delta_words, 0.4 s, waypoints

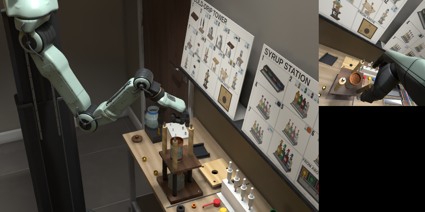R 50 1130 1637, 0 100 0, 100 0 5, 63, tips 19 0 149, 19 112 150, 8 52 90, -13 49 80. Base. Camera 1520, -1 54 84, 100 1 0

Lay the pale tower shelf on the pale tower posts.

R left 2 up 5 away 87 tipaway 2 cw 15 close 13t500509500i500492500m500500500r500500500 B500500500
